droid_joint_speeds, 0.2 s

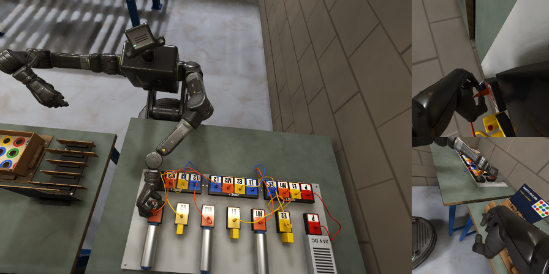R joints 144 79 -85 103 129 -92 -3, 419 -319 985, -19 18 -97, 70 71 0, 12, tips 17 28 106, 17 66 108, 6 43 74, -10 40 66, -21 39 59. L joints 129 15 -123 61 50 -36 9, 854 153 877, 68 57 -47, -64 77 -1, 5, tips 18 -32 107, 18 -60 109, 6 -45 62, -10 -43 55, -22 -42 51. Torso joints 88. Base. Camera 942 297 1742, -48 4 -88, -7 99 8

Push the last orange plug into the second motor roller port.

[0.00, 0.00, 0.00, 0.00, 0.00, 0.00, 0.00, 0.88, 0.000, 0.000, 0.000, 0.000, 0.000, 0.000, 0.000, 0.000, 0.000, 0.000, 0.000, 0.000, 0.000, 0.000, 0.000, 0.23, 0.05, 0.08, 0.35, 0.10, -0.28, 0.01, 0.87, -0.002, 0.021, -0.001, -0.006, -0.041, -0.005, 0.000, 0.001, 0.017, 0.002, 0.003, 0.017, -0.002, 0.010, 0.015, 0.000, 0.000, 0.000, 0.00]
